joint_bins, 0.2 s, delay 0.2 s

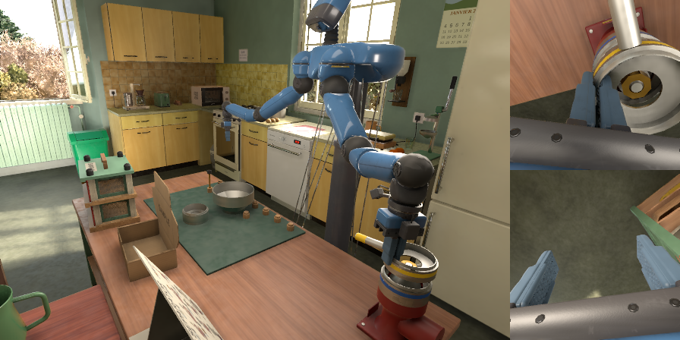R joints 51 50 50 0 -100 -51, 469 -698 954, 0 0 -100, 0 100 0, 94. L joints 84 57 48 3 -105 7, 160 852 1022, 5 0 -100, -100 0 -5, 8. Torso joints 702. Base. Camera 576 1397 1453, -14 -93 -34, -99 14 2

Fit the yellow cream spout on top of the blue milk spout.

128 128 128 128 128 128 255 128 128 126 128 130 128 0 128 128 128 128
